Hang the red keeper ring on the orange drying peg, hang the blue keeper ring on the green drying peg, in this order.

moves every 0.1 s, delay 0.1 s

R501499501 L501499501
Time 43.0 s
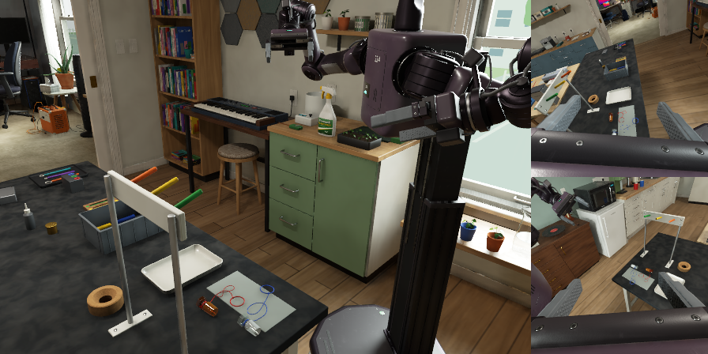C523 R517536548497544410400504505110e550555659 L557553427424537554565541564110e658554443

L499500501500500499500
L496502501499500497500e499493496
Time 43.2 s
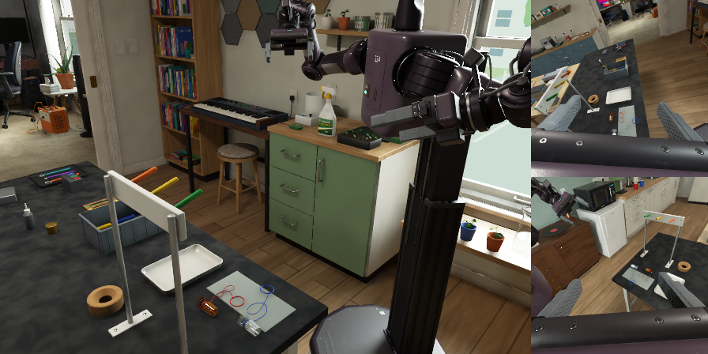C523 R517536548497544410400504505110e550555659 L556553427424538554565540564110e657554443

L491505500497499494500e500484494
L485508500496499490500e497476488
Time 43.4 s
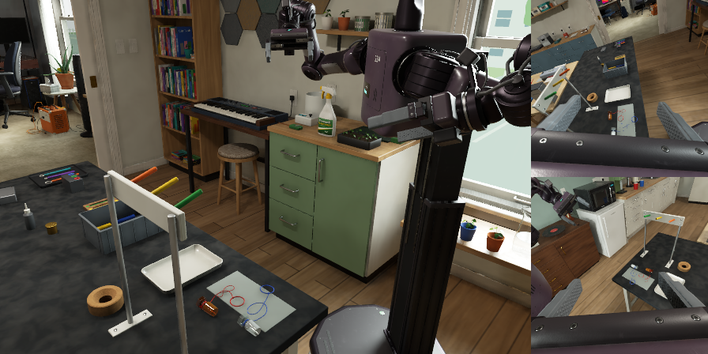C523 R517536548497544410400504505110e550555659 L554554427426542552567538564110e657551442

L480511501496498487500e493473484
R501500501 L476513501495498485500e485474478
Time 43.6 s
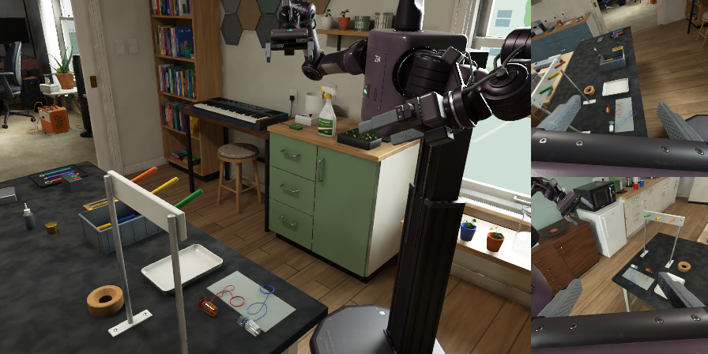C523 R517536548497544410400504505110e550555659 L551556427429549551569535563110e657548440

L473515501494497484500
L472518501493496485500
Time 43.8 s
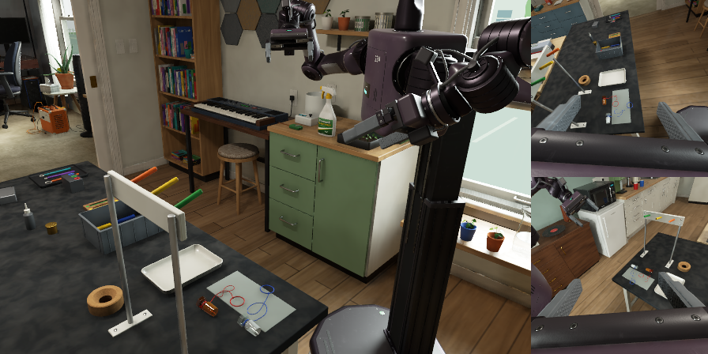C523 R517536548497544410400504505110e550555659 L543560427437562547573527563110e651539432

L470520502493495485500e473476475
L468522504493493485500e468479474
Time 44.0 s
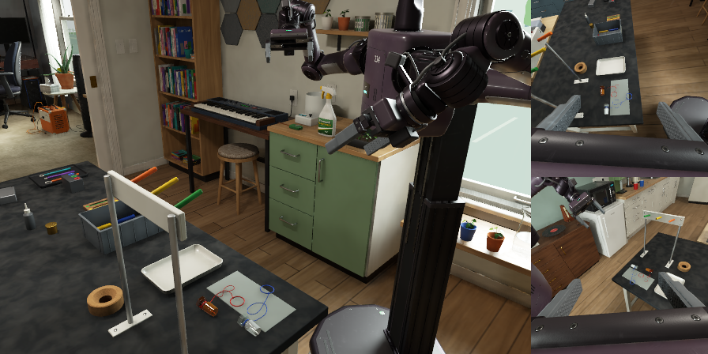C523 R517536548497544410400504505110e550555659 L536565427443571541573521565110e644534426

L467526506494492487500e461489475
L466529507494491489500
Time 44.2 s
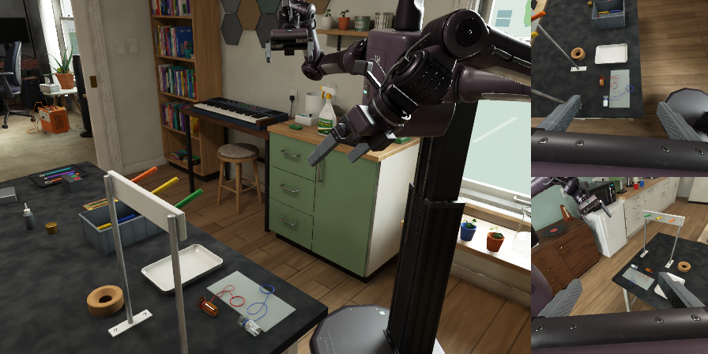C523 R517536548497544410400504505110e550555659 L528571428449579535572516568110e636531420

L465531508494489490500
L465533509495488492490
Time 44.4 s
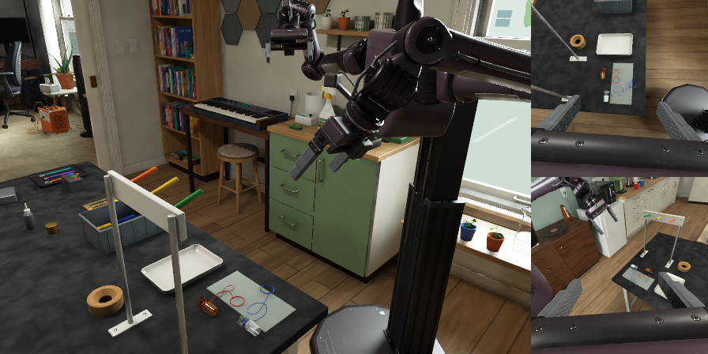C523 R517536548497544410400504505110e550555659 L520578430454584527567514573110e626531415

L467535510496487495500
L469537511497486496479
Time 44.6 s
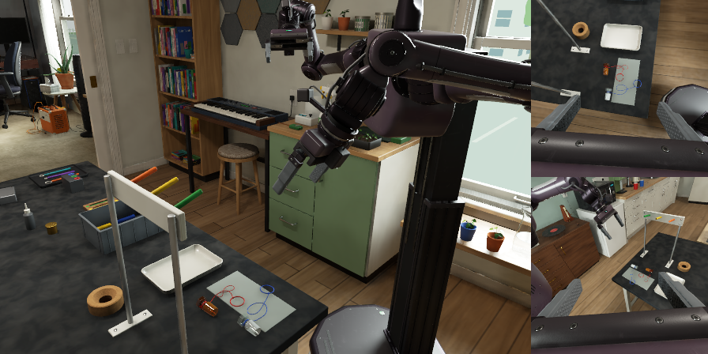C523 R517536548497544410400504505110e550555659 L512587432455587520560513579110e617532412

L471537512498486498500
L473538512498485500476
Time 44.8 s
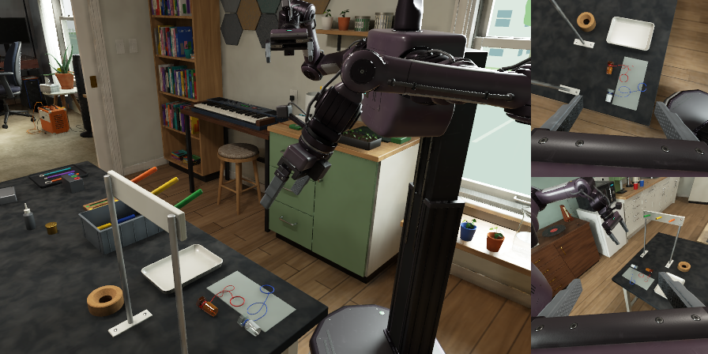C523 R517536548497544410400504505110e550555659 L505595435456588515552512584089e609534410

L475539511499484501500
L477540511500485502490
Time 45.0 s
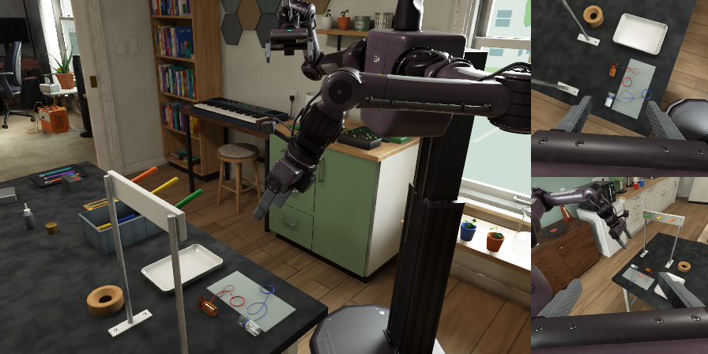C523 R517536548497544410400504505110e550555659 L499604437454588508541513590079e602537409

L479541511501485503500
L480543510502483504489
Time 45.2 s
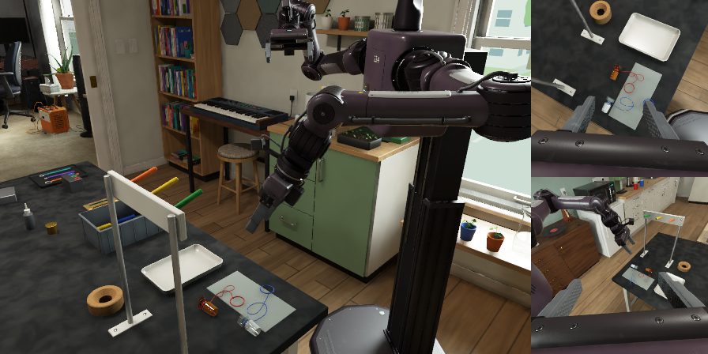C523 R517536548497544410400504505110e550555659 L494614440452588504531513594069e596540409

L482544510503483505500
L485545509503484505490
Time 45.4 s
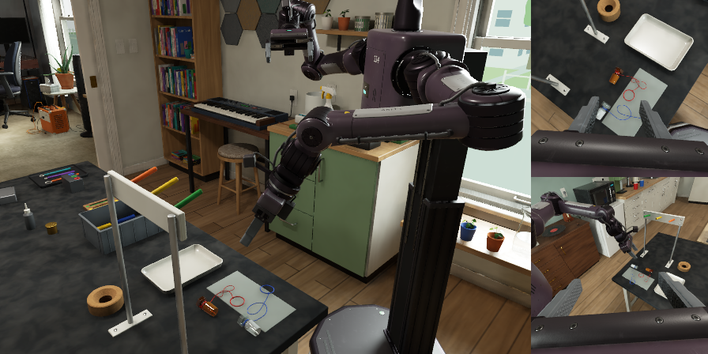C523 R517536548497544410400504505110e550555659 L489624442449586499518511598058e590544409

L488546508504484505500
L490547507505483506500e479520506
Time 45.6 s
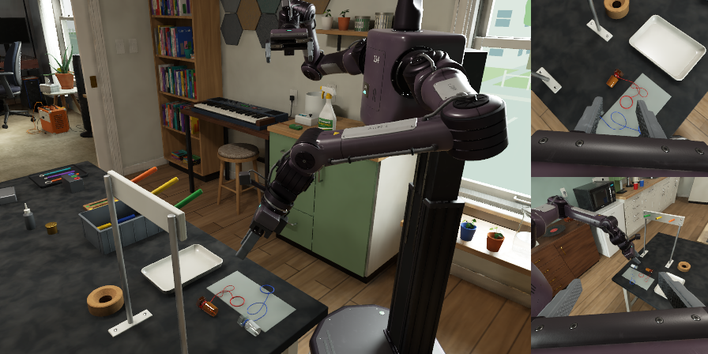C523 R517536548497544410400504505110e550555659 L486634444446584496505508600048e585549410

L492545506504485506500
L494538504504487506500
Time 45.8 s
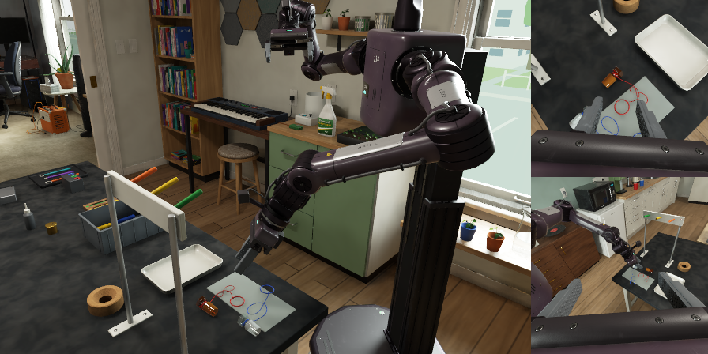C523 R517536548497544410400504505110e550555659 L484645445443582492493505600048e581553412

L497530503503490504500
L499519501502494503500
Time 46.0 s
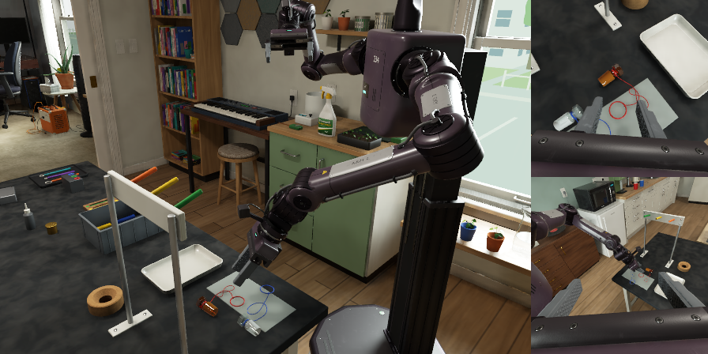C523 R517536548497544410400504505110e550555659 L483652446442581490485502599048e579557413

L500509500501497502500
hold
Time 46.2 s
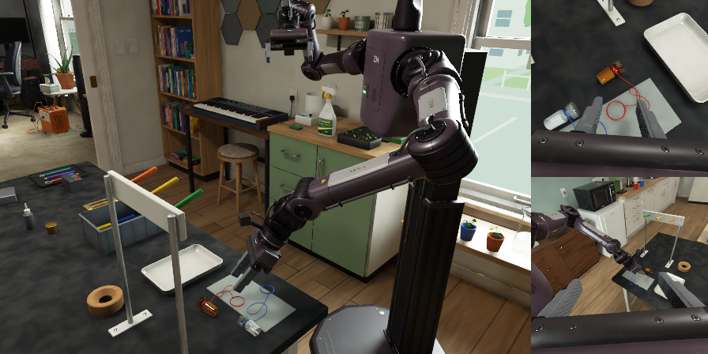C523 R517536548497544410400504505110e550555659 L483654446441580489482500598048e578558414

hold
hold
hold
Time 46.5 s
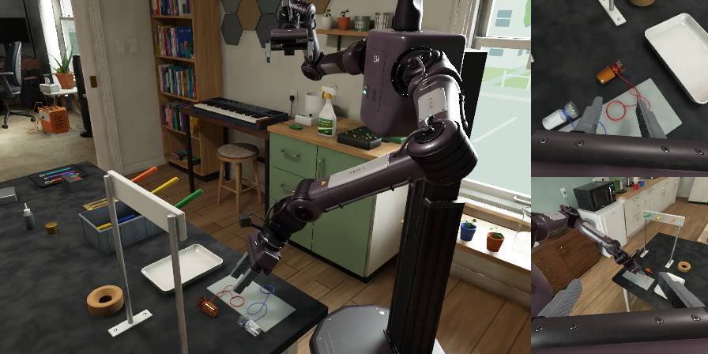C523 R517536548497544410400504505110e550555659 L483654446441580489482500598048e578559414

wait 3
L501502500
L501507499
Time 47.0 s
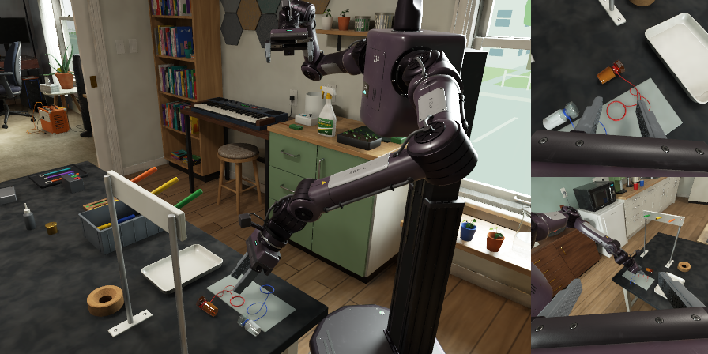C523 R517536548497544410400504505110e550555659 L483655446441580489482501598048e578559414

L500513499
L499517499501500501500
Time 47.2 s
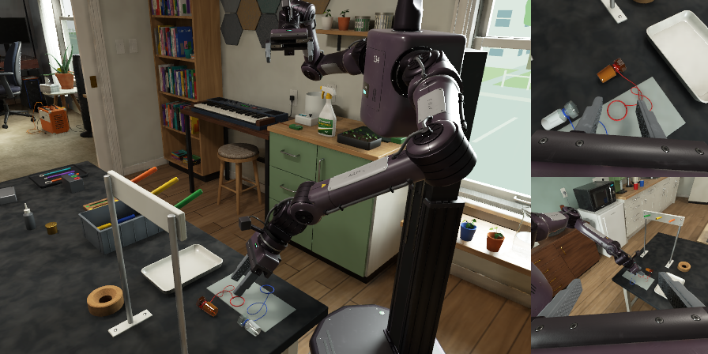C523 R517536548497544410400504505110e550555659 L483658446441580489482501598048e577560415

L499516499
L500513498
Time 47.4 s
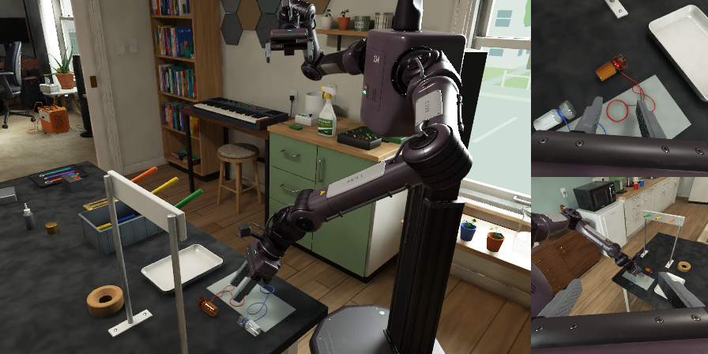C523 R517536548497544410400504505110e550555659 L482662445440580489482500598048e576562415

L501510500
L501508501
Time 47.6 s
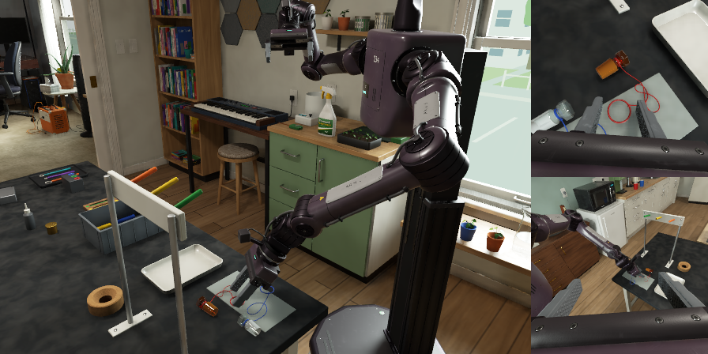C523 R517536548497544410400504505110e550555659 L482664445440580489482500598048e576563416

L501505500
L501503501
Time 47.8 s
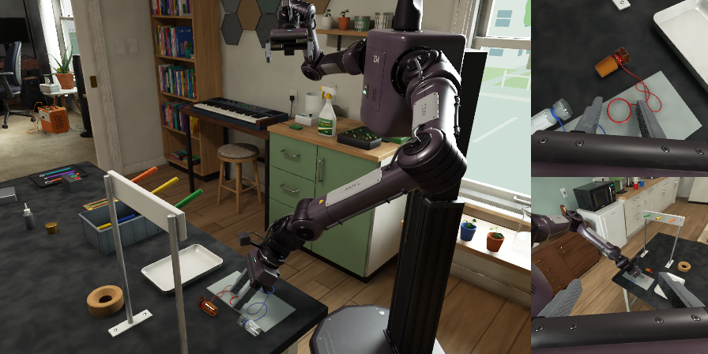C523 R517536548497544410400504505110e550555659 L482666445440579489482500598048e575564416

hold
hold
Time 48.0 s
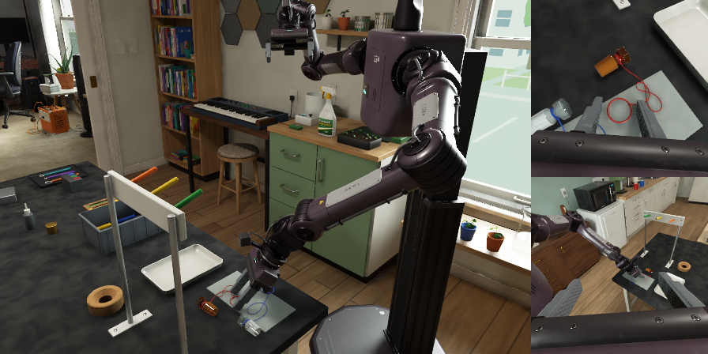C523 R517536548497544410400504505110e550555659 L482666445440579489482500598048e575564417

hold
L501502500500500500460
L501502500500500500460
L501502500500500499460
hold
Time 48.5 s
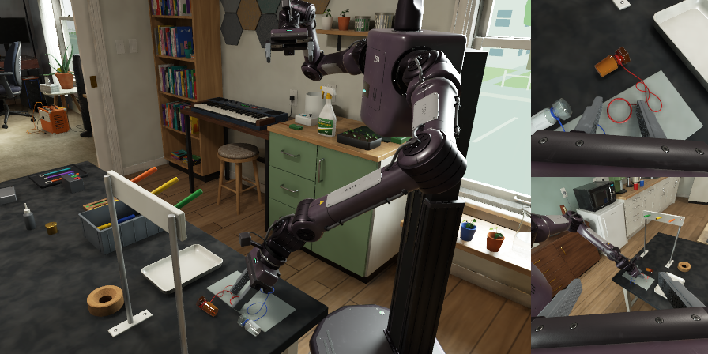C523 R517536548497544410400504505110e550555659 L482666445440579489482500598048e575564417

hold
L501502500500500500463
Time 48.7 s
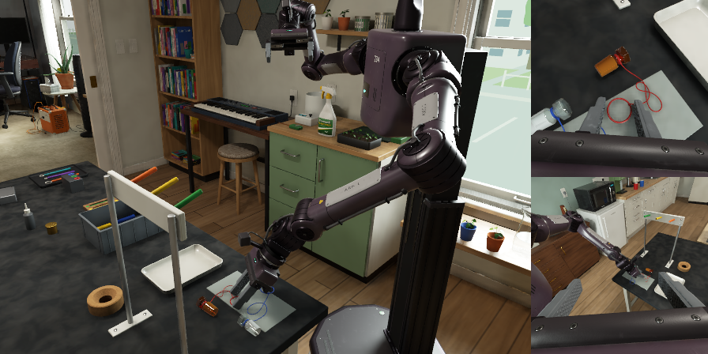C523 R517536549497544410400504505110e550555659 L482666445440580489482500598036e575564417

hold
hold
hold
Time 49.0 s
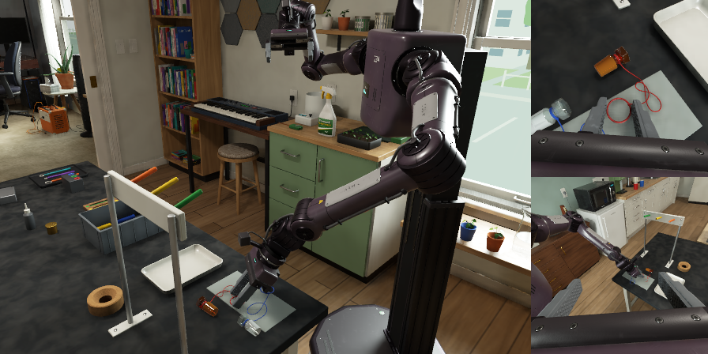C523 R517536548497544410400504505110e550555659 L482666445440579489482500598036e575564417

hold
L502499499
L501495499500500500500
L499487500
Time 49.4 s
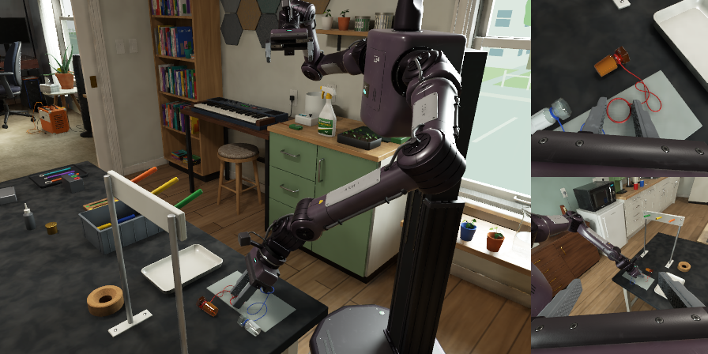C523 R517536548497544410400504505110e550555659 L482666445441580489482500598036e575564416

L498479500498501502500
L495471498495501503500
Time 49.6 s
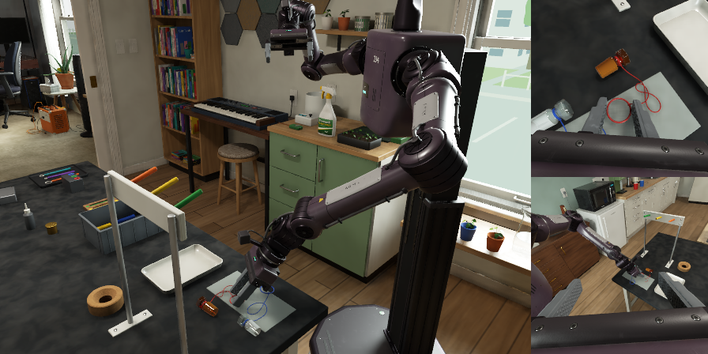C523 R517536548498544410400504505110e550555659 L482662445440579489482500598036e577562415

L491464497493502505500
L487459496491503506500
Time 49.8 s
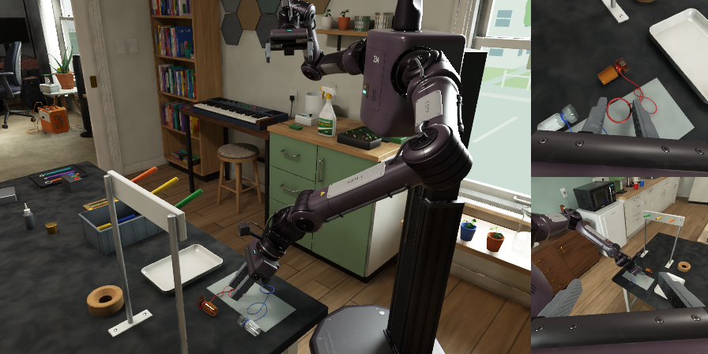C523 R517536548497544410400504505110e550555659 L480655444438577486483504598036e578559414

L484455495489504507500
L483454494488504508500
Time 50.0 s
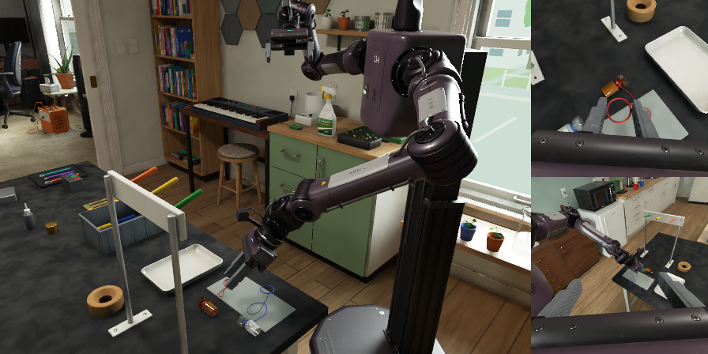C523 R517536548497544410400504505110e550555659 L477646443434573482485511598036e579557413

L481453495488504509500
L482453495487504509500
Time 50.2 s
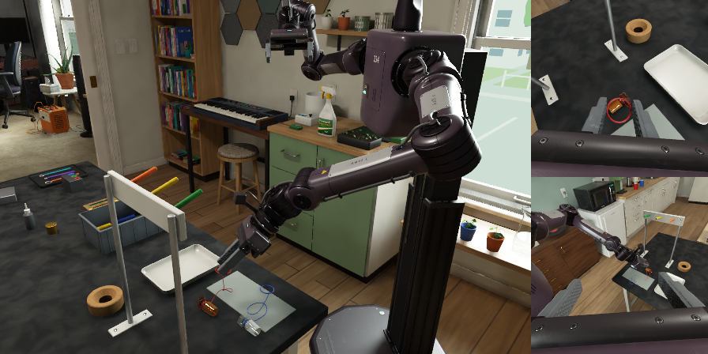C523 R517536548497544410400504505110e550555659 L474638442430568479487517598036e579556413

L484453495487505509500
L486452496487505509500
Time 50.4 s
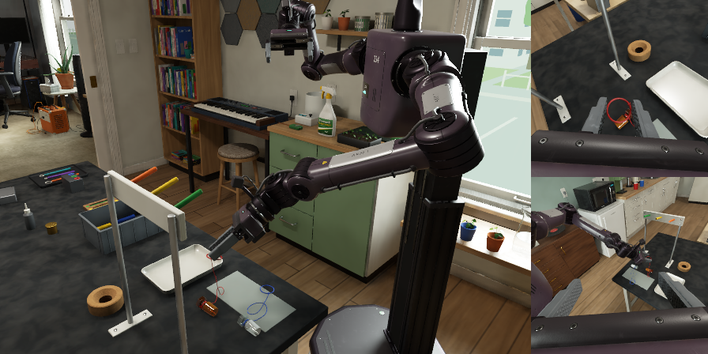C523 R517536548497544410400504505110e550555659 L469625441423559474490528595036e580553412

L489452497488504509500
L492453498488504509500
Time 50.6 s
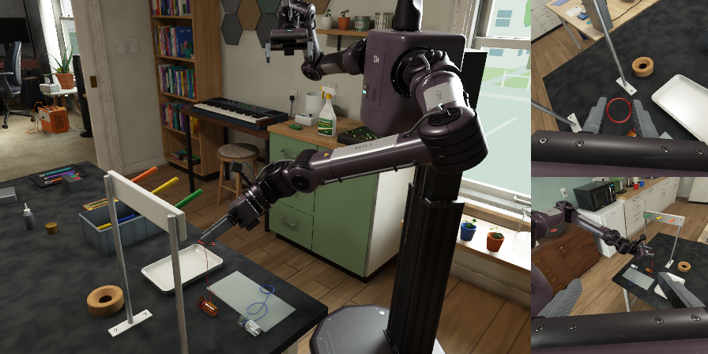C523 R517536548498544410400504505110e550555659 L465614440419551472491537592036e582551411

L495455500488504509500
L497460501489504508500
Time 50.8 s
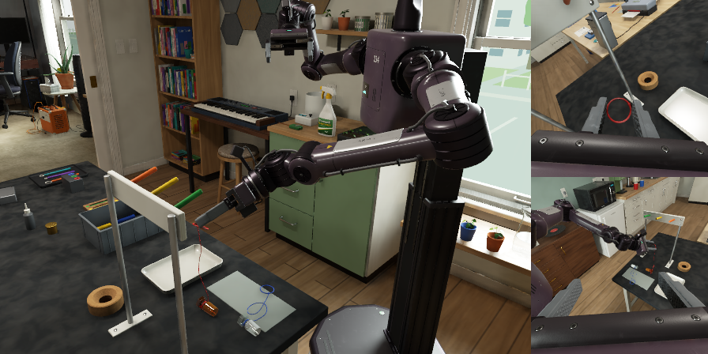C523 R517536548498544410400504505110e550555659 L464604440415543470491545589036e583549411

L496465501490503507500e501494499
L493471501490503507500e496497500
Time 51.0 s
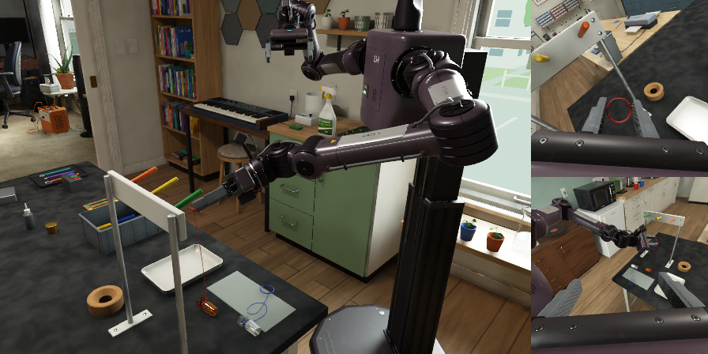C523 R517536548498544410400504505110e550555659 L463598440412537469491550586036e584548410

L491476502490503507500
L490480502491503507500
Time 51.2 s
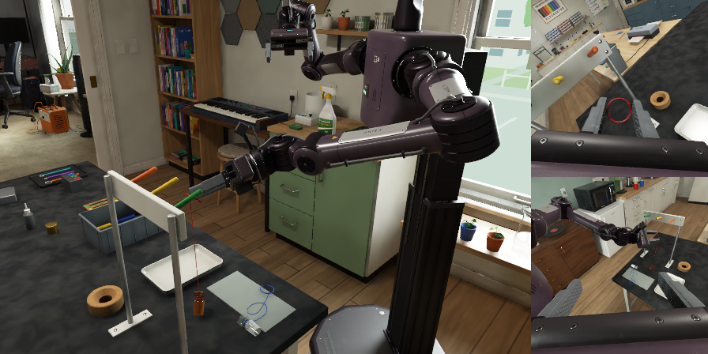C523 R517536548497544410400504505110e550555659 L461590440409528469490558581036e583548410

L490481502491504507500
L490482502491504507500
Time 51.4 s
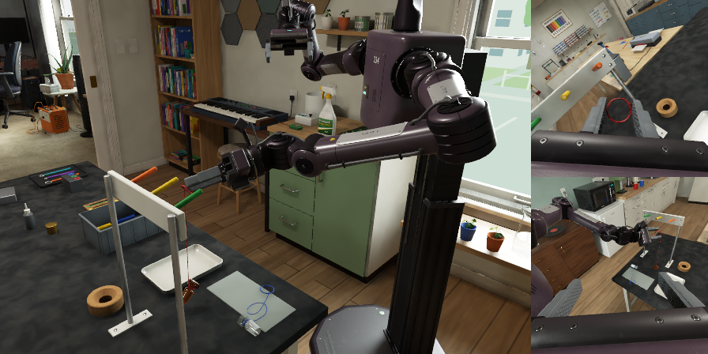C523 R517536548497544410400504505110e550555659 L458586440407522469489563577036e582548411

L490482502491503507500
L490483502491503506500
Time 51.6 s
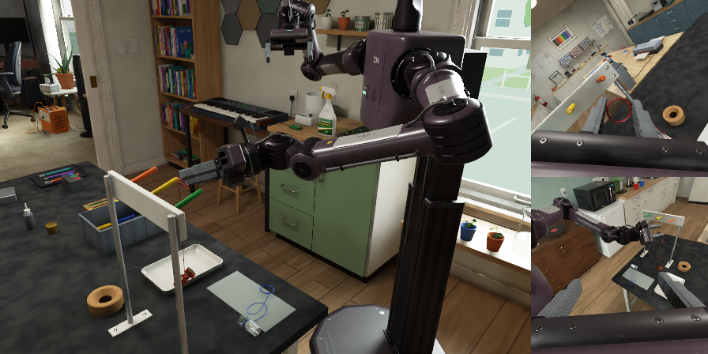C523 R517536548497544410400504505110e550555659 L457583440406516471488566574036e581549411

L490484503491503506500
L492486502493502506500
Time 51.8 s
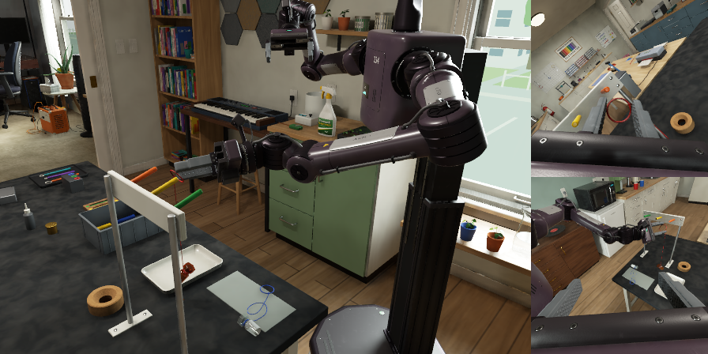C523 R517536548497544410400504505110e550555659 L453578441404509472487572568036e578550412

L494488502494502505500
L496491501496502503500
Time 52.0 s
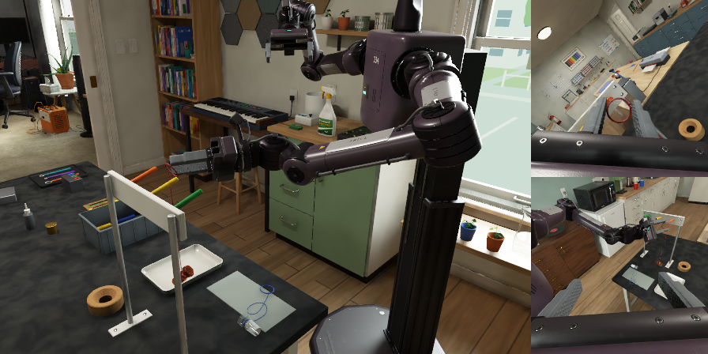C523 R517536548497544410400504505110e550555659 L451576441404503473484575565036e577550412

L499495501498501502500
L500497501
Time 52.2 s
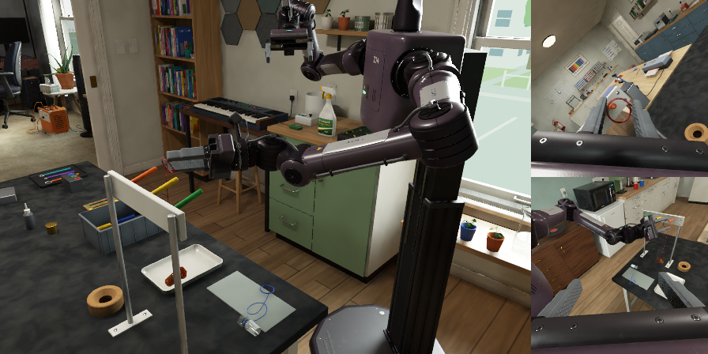C523 R517536548497544410400504505110e550555659 L450574441403501474484576563036e577550412

hold
hold
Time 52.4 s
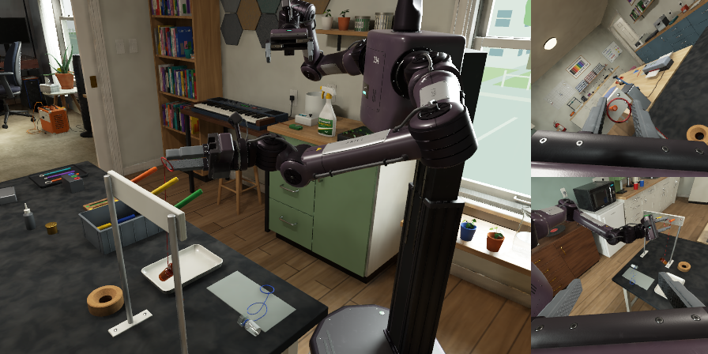C523 R517536548497544410400504505110e550555659 L450574441403500474483576563036e576550412

hold
L499499498
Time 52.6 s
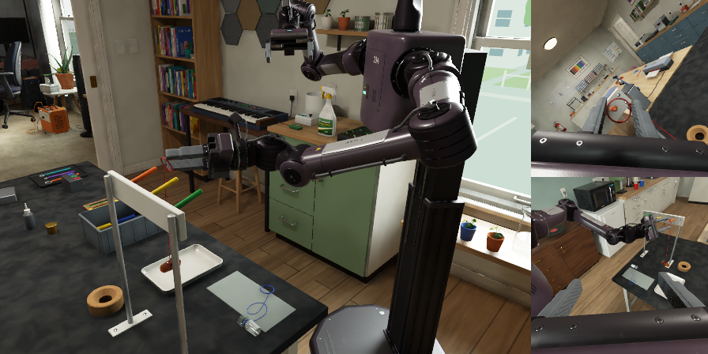C523 R517536548497544410400504505110e550555659 L450574441403500474483576563036e576550412

L496499495
L492500492
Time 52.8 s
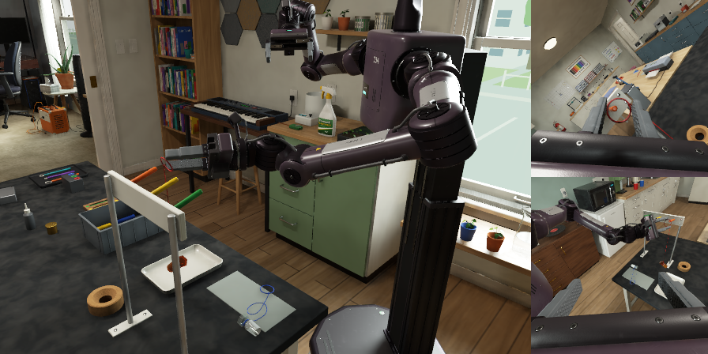C523 R517536548497544410400504505110e550555659 L449574441403500474483576563036e576550413

L490501490
L489502488
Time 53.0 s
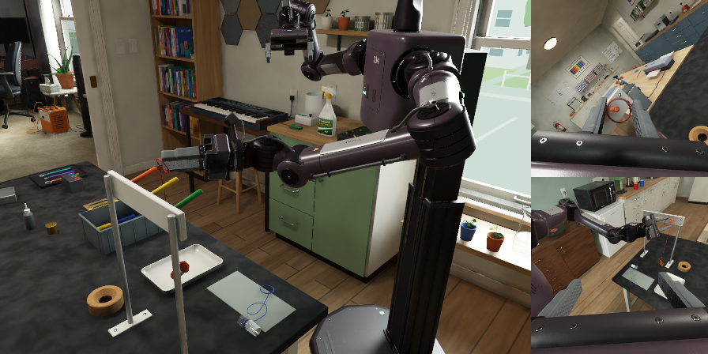C523 R517536548497544410400504505110e550555659 L447574438403500474483576563036e575551413

L489503487
L490506489
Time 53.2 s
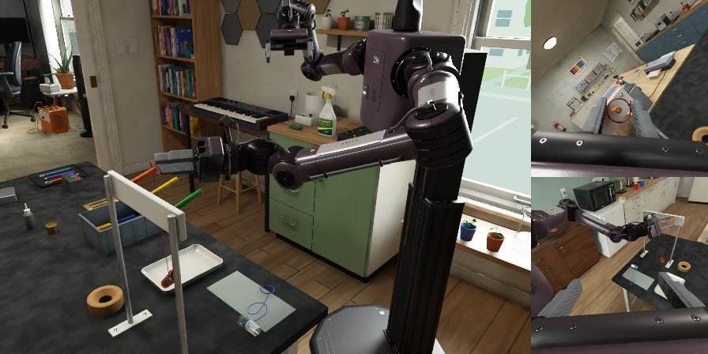C523 R517536548497544410400504505110e550555659 L444575435403500474483576563036e574551413

L491507491
L493507493
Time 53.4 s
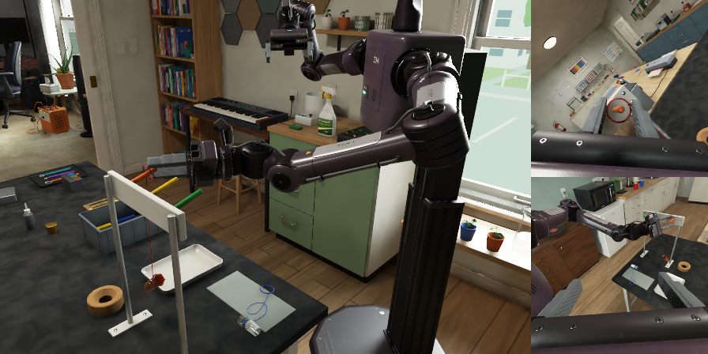C523 R517536548497544410400504505110e550555659 L442577433403500475483576563036e573552414

L496505495
L499502498
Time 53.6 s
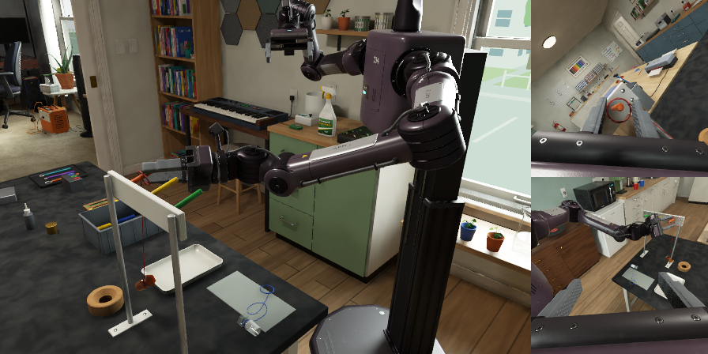C523 R517536548497544410400504505110e550555659 L440578431403500474483576563036e572552414

hold
hold
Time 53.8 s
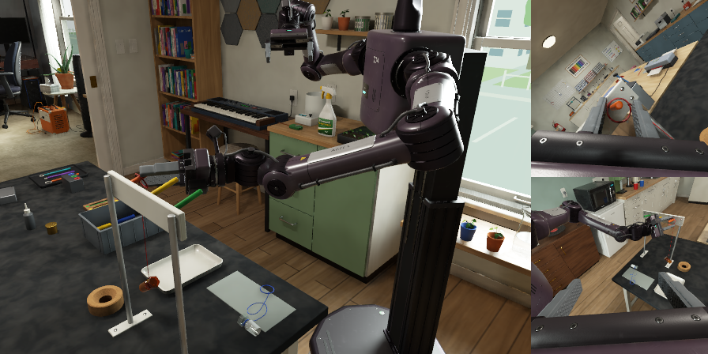C523 R517536548497544410400504505110e550555659 L440579431403500474484576563036e572552414

hold
hold
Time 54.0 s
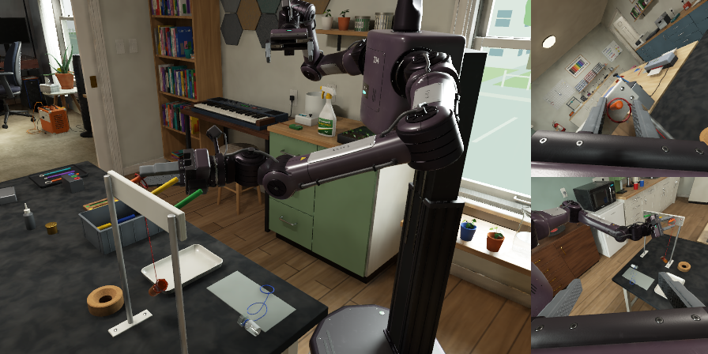C523 R517536548497544410400504505110e550555659 L440579431403500474484576563036e572552414

hold
hold
